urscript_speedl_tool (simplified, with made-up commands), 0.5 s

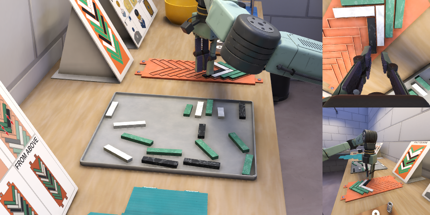R 129 543 1294, 0 100 0, 56 0 -83, 21. Base. Camera 586, 0 46 89, 100 -1 0

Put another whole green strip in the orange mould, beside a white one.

speedl(in_tool([-0.146, 0.208, -0.035, -0.01, -0.01, 1.07]), a=5)
rq_move(209)
set_base([0.000, 0.000, 0.000])
